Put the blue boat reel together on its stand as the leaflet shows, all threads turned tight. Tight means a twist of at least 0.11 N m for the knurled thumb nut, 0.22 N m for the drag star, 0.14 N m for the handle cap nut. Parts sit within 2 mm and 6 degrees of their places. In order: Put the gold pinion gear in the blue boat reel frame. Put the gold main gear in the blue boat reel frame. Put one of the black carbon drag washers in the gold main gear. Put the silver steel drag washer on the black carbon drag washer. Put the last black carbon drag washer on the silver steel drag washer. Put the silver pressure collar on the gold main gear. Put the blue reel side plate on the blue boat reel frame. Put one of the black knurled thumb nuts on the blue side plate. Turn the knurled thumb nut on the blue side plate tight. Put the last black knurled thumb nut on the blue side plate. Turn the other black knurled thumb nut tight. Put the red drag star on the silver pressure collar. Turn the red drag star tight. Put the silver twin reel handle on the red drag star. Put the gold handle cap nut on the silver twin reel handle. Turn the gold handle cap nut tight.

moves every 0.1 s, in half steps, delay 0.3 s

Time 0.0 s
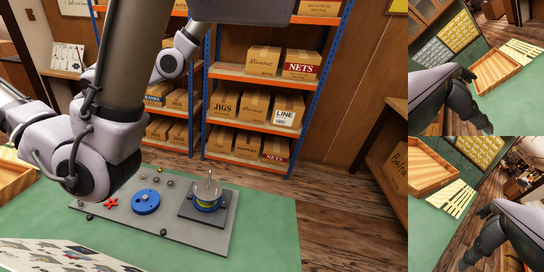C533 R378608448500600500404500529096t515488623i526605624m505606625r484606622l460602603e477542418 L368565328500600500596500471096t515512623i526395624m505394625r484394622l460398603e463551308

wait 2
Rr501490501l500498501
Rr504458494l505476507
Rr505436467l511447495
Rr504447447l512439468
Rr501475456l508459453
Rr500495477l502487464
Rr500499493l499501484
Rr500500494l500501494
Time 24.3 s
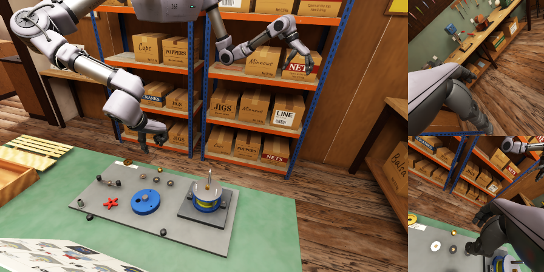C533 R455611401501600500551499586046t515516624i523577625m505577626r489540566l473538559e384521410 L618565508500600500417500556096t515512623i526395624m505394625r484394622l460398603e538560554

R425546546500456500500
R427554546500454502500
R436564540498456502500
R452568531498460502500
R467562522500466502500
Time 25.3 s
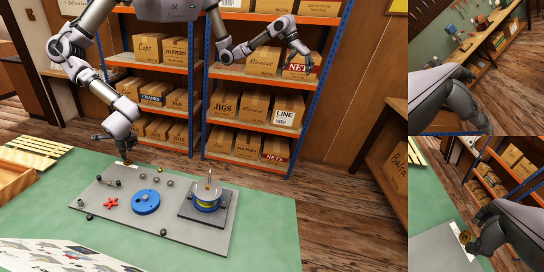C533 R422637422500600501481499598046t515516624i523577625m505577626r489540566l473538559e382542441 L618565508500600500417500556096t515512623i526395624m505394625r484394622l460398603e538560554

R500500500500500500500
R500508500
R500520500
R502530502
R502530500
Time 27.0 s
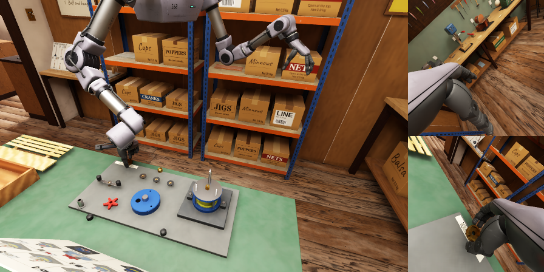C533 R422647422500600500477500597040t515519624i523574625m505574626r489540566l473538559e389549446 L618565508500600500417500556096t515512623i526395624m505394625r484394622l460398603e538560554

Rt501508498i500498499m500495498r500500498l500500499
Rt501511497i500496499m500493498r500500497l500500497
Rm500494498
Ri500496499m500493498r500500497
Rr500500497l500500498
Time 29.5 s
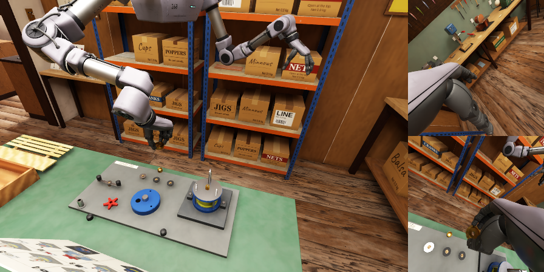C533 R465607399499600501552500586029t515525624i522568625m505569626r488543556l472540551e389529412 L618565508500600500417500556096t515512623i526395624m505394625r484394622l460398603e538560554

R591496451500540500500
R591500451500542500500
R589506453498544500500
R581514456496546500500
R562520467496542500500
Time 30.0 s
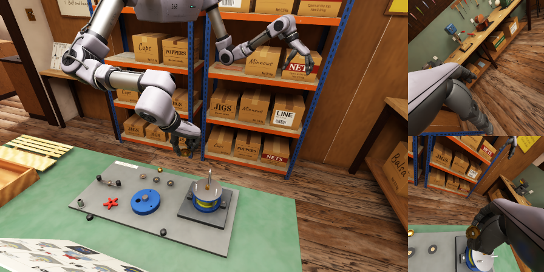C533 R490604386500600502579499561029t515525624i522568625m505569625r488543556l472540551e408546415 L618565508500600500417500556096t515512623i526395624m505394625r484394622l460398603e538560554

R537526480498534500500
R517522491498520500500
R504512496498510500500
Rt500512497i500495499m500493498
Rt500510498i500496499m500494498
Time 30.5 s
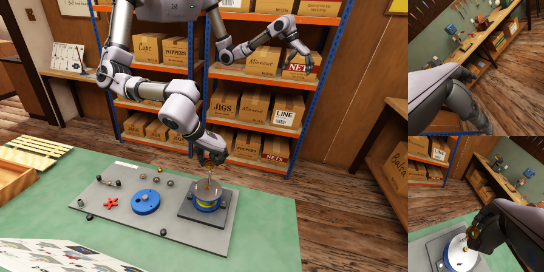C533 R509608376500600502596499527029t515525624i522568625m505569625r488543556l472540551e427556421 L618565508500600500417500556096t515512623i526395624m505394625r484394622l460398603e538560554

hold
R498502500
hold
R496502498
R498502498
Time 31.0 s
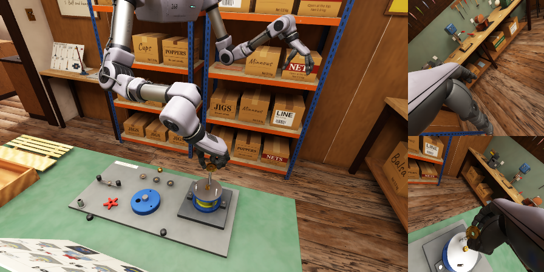C533 R510609376500600501597500523029t515524624i522568625m505569625r488543556l472540551e428557422 L618565508500600500417500556096t515512623i526395624m505394625r484394622l460398603e538560554

R498506500502500502500
R500514500
R500520500
R500520500
R500524500
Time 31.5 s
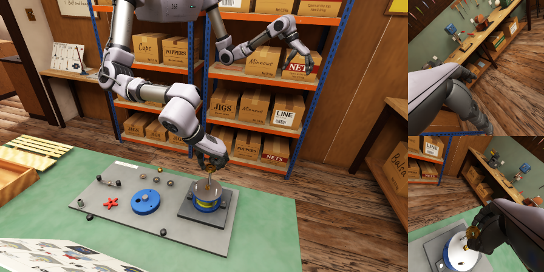C533 R509610376500600501597500523030t515524624i522568625m505569625r488543556l472540551e428557422 L618565508500600500417500556096t515512623i526395624m505394625r484394622l460398603e538560554

R500534500
R500542500
R500546500
R500542500
R500534500t502513497i500495499m500493498
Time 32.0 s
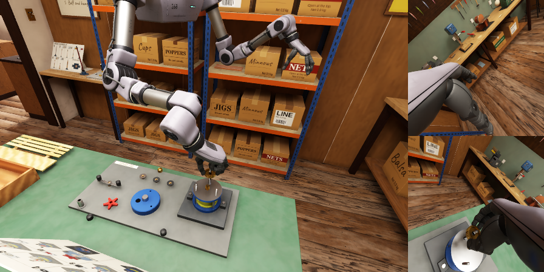C533 R509616376499600502597500523030t515524624i522568625m505569625r488543556l472540551e430558424 L618565508500600500417500556096t515512623i526395624m505394625r484394622l460398603e538560554

R500522500t502514497i500494499m500492498
R500510500t501510498i500496499m500494498
hold
Rt500512497i500496499
Rt500513497i500495499m500493498
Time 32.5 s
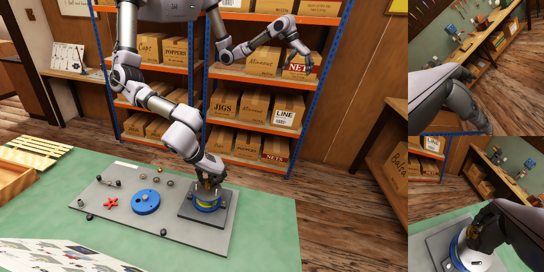C533 R509627376499600502597500523029t515524624i522568625m505569625r488543556l472540551e435559425 L618565508500600500417500556096t515512623i526395624m505394625r484394622l460398603e538560554

Rt500507499i500497500m500497500
Rt500499500i500499500m500499500
Ri500501500m500501500
R498502500t500499500
Ri500502500m500502500
Rt500499500m500502500
Rt500497500i500502500m500503500
hold
Rt500497500
Rt500497500i500501500m500502500
R500490502i500501500
R500472502
R496450500t500501500r500499504l500499503
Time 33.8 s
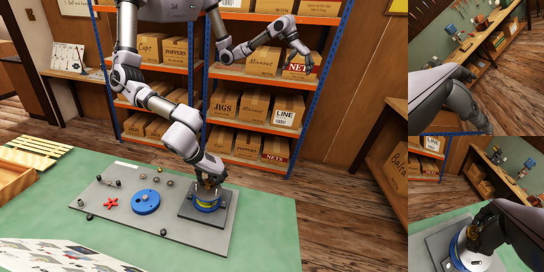C533 R509627376499600502597500523036t516521624i523571625m505572625r488543556l472540551e435559425 L618565508500600500417500556096t515512623i526395624m505394625r484394622l460398603e538560554

R492428502m500499500r500499505l500499504
R480422507r500499505l500499504
R465426514500500498500r500499505l500499505
R463462516r500499505l500499504
R477518511r500499504l500499504
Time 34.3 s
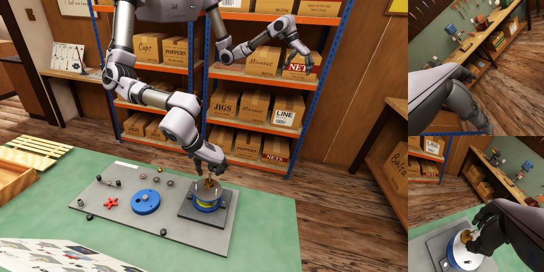C533 R508614376500600501597500523038t516520624i523572625m505573625r488542560l472539554e429558424 L618565508500600500417500556096t515512623i526395624m505394625r484394622l460398603e538560554

R494550506t499501500
R502544502
R500526498
hold
hold
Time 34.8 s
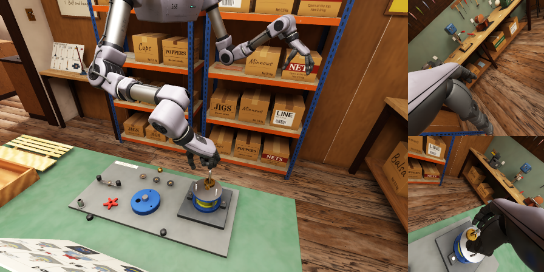C533 R502614379500600502597499523037t515521624i523572625m505573625r489541565l473538559e419555423 L618565508500600500417500556096t515512623i526395624m505394625r484394622l460398603e538560554

Rm500500501
Rm500500501
Rt500499501i500502501m500499500
Rt500492501i501510502m500494497
R498502500500500502500t500480502i502521502m500479480
Rt500472499i502527499m500471460
Rt500475497i502522497m500479456
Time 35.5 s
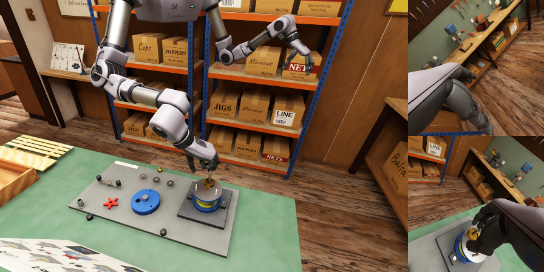C533 R502616379500600501597499523038t515520625i523574626m505573625r489540565l473538559e420556424 L618565508500600500417500556096t515512623i526395624m505394625r484394622l460398603e538560554

Rm500491473
Rm500499488
Rm500500495
Rm500500496
hold
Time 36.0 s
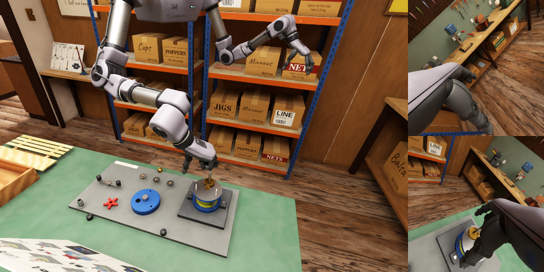C533 R502616379500600501597500523069t515490623i526604625m505544579r489540565l473538559e420556424 L618565508500600500417500556096t515512623i526395624m505394625r484394622l460398603e538560554

Rt501499500
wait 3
R500488500t500503501i499493501
R498480500t500506501i499490501
R482486507t500509501i499488501
R463500518t500511500i499489497
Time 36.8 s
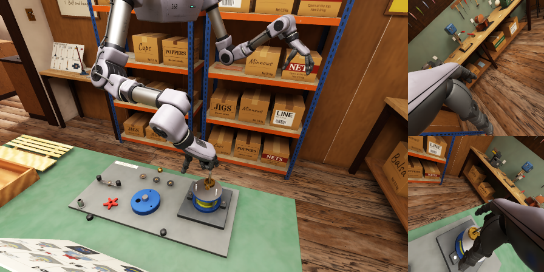C533 R502616379500600501597500523072t515487623i526604624m505543574r489540565l473538559e421556424 L618565508500600500417500556096t515512623i526395624m505394625r484394622l460398603e538560554

R449514523498500500500t499511499i499489492
R445522523t499511495i499489488
R447528523t500511490i500490487
R451534521t500511486i499491491
R453538521t501510489i500496496
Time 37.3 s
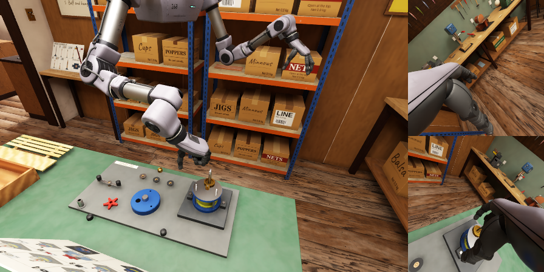C533 R495615382499600500597500523050t515500624i524586623m505543574r489540566l473538559e411553425 L618565508500600500417500556096t515512623i526395624m505394625r484394622l460398603e538560554

R455540520500500498500t500510493i500497499
R457546518t500504498i499496500
R463550516t500503499
R471552512i500499500
R477550511t500505499i500498499m500500499r500500499l500500499
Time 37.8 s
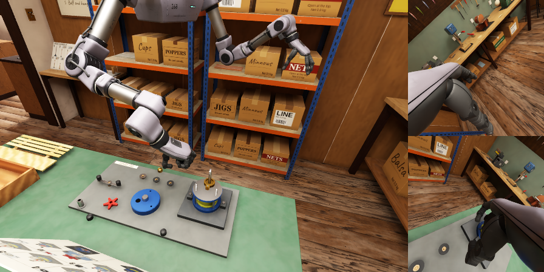C533 R482623387500600500597500523028t515516610i523575610m505543574r489540566l473538559e399549428 L618565508500600500417500556096t515512623i526395624m505394625r484394622l460398603e538560554

R486542507t500502500i500499500m500500499r500500501l500499500
R492534504i500497499r500499500
R496526500i500500501m500500501r500500501l500500501
R500520500m500500501
R502510500
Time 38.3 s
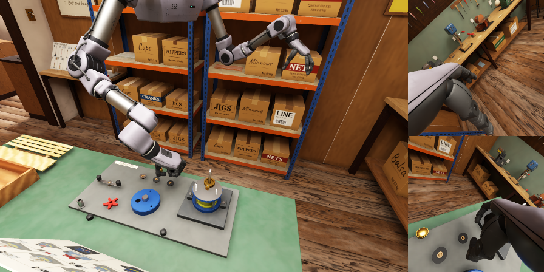C533 R474637391501600500597499523020t515522608i523571609m505544574r489540565l473538559e399552432 L618565508500600500417500556096t515512623i526395624m505394625r484394622l460398603e538560554

Ri500501500
hold
hold
R498512500498500502500
R496526500
R498530502
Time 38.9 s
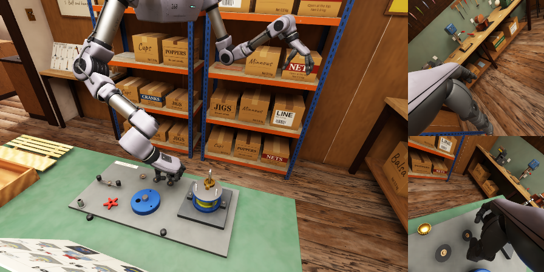C533 R473642391501600500597499523020t515522608i523571610m505543574r489540566l473538560e402553434 L618565508500600500417500556096t515512623i526395624m505394625r484394622l460398603e538560554

R500528500
R500520500
R500512500
hold
hold
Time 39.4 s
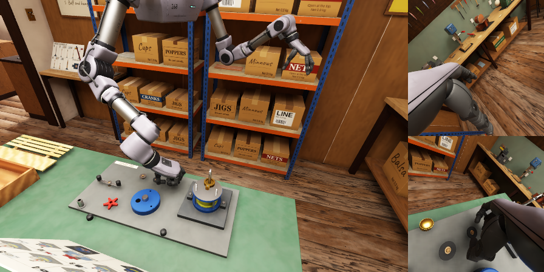C533 R473648391500600500597500523020t515522608i523571610m505543574r489540566l473538560e406556435 L618565508500600500417500556096t515512623i526395624m505394625r484394622l460398603e538560554

Rt500502500i500498500
Rt500505500i499495500
Rt500509500i499491500
Rt500510500
Rt500500499i500499499m500500499r500500499l500500499
Rt501501498i500498498m500500497r500500497l500500497
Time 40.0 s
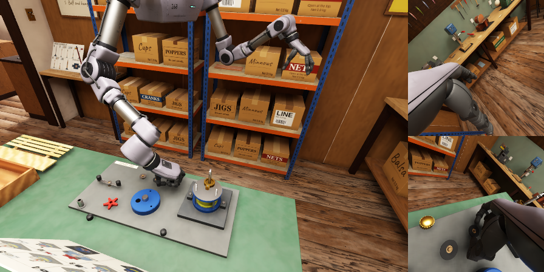C533 R473649391500600499597500523018t515524608i523569610m505543574r489540566l473538560e407556435 L618565508500600500417500556096t515512623i526395624m505394625r484394622l460398603e538560554

R500502500
Rt501502499i500496499m500500497r500500497
Rt500503499m500500497r500500497l500500498
Rt500504499m500500497l500500498
Ri500496498m500500497r500500497l500500498
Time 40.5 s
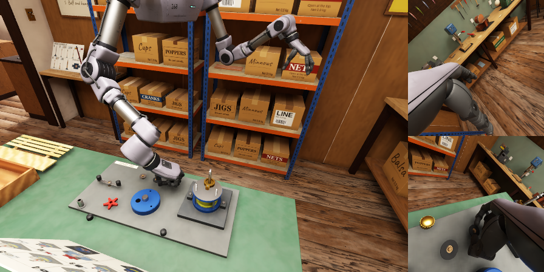C533 R473649391500600499597500523011t516528608i522564609m505544572r489540564l473538557e407556435 L618565508500600500417500556096t515512623i526395624m505394625r484394622l460398603e538560554

R500496500m500500497r500500497l500500498
R500476500m500500497l500501498
R500452498500504500500m500500497r500501498
R506428494500514500500
R516412493500524500500i500496499m500501498l500501499
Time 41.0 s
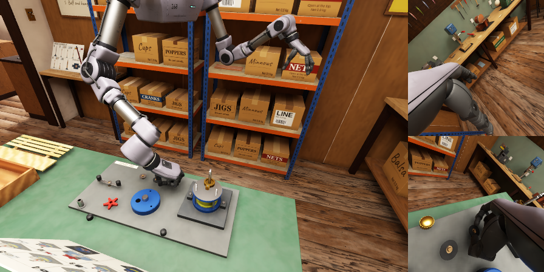C533 R473649391500600499597500523011t515528608i522564609m505544568r489541560l473538555e407556435 L618565508500600500417500556096t515512623i526395624m505394625r484394622l460398603e538560554

R533410488500532498500
R547412481500540498500
R562422471500546498500
R570434466500550498500
R580450462500554498500
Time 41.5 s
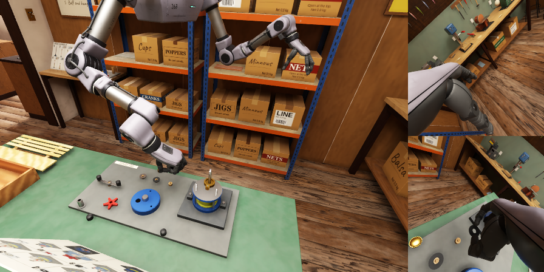C533 R477629389500600499600500507011t515528608i522564610m505544564r488541558l472539553e396550434 L618565508500600500417500556096t515512623i526395624m505394625r484394622l460398603e538560554

R584462461498558498500
R582476463498560498500
R576490466498560500500
R557504475498550500500
R533514486498536500500
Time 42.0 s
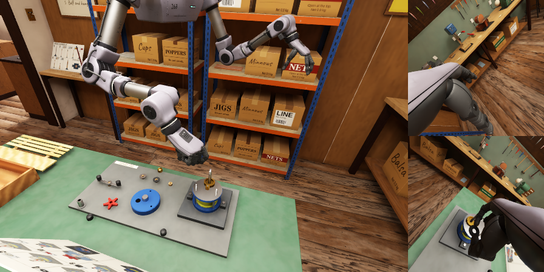C533 R494614381501600500594499465012t515528608i522564610m505545564r488541558l472539552e409559439 L618565508500600500417500556096t515512623i526395624m505394625r484394622l460398603e538560554

R512512495498520500500
hold
R500502500
hold
hold
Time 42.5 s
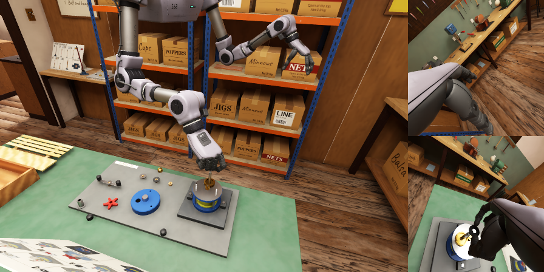C533 R509613374502600499569498427011t515528608i522564610m505545564r488541558l472539552e430566447 L618565508500600500417500556096t515512623i526395624m505394625r484394622l460398603e538560554

hold
R500502500502500498500
R502506500502502496500
R500512500
R500518502
R500518500t501505499i500495498r500501499
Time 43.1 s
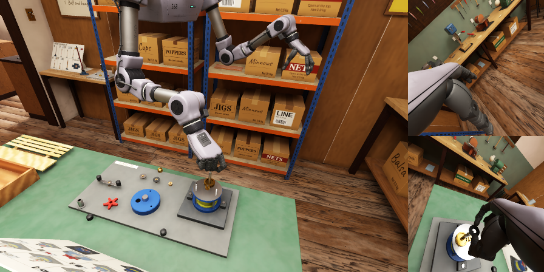C533 R509614374503600499568497427011t515528608i522563610m505545564r488541558l472539552e430566447 L618565508500600500417500556096t515512623i526395624m505394625r484394622l460398603e538560554

R500518500
R500524500
R500530500
R500536500
R500540500
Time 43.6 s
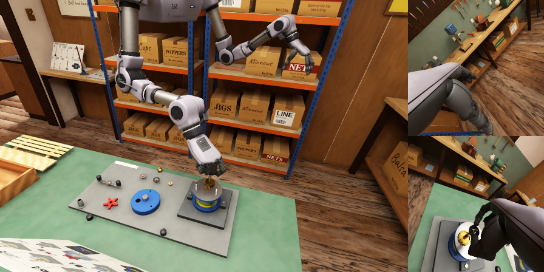C533 R509618374504600499568497427011t515528608i522563610m505545564r488542557l472539552e431566448 L618565508500600500417500556096t515512623i526395624m505394625r484394622l460398603e538560554

R500536500
R500524500
R500512500
R500504500
hold
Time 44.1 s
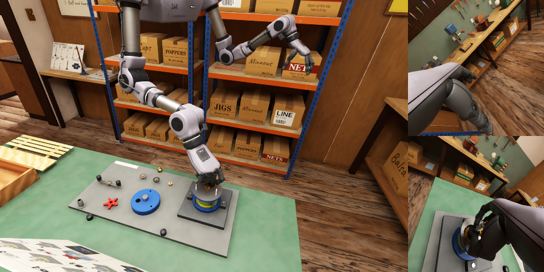C533 R509628374503600499568497427011t515528609i522563610m505545564r488542557l472539552e433566448 L618565508500600500417500556096t515512623i526395624m505394625r484394622l460398603e538560554

hold
Rt500502499i500498499
Rt499500500i500499500
Rt500499500i500501500
hold
Rt500498500i500502500
Rt500498500i500502500
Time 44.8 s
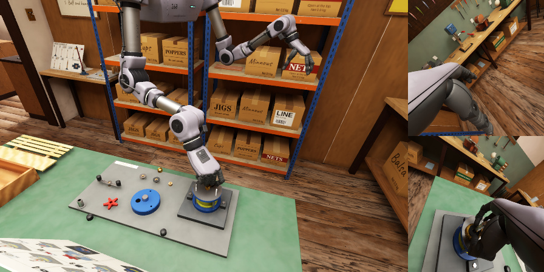C533 R509629374504600499568497427012t515527609i522563610m505545564r488542557l472539552e434566449 L618565508500600500417500556096t515512623i526395624m505394625r484394622l460398603e538560554

Rt500496500i500503500
hold
Ri500501500
Rt500499500
R500486500
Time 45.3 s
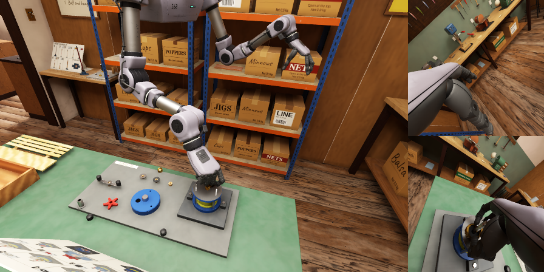C533 R509629374504600499568497427016t515525608i523566610m505545564r488542557l472539552e434566449 L618565508500600500417500556096t515512623i526395624m505394625r484394622l460398603e538560554

R500464500t500501500
R496440502t500497500i500504500m500499504r500499503l500499503
R490420505500504500500t500498500m500499507r500498506l500499504
R467428512502508502500m500499507r500498507l500499505
R433456524502512502500m500500506r500499505l500499504
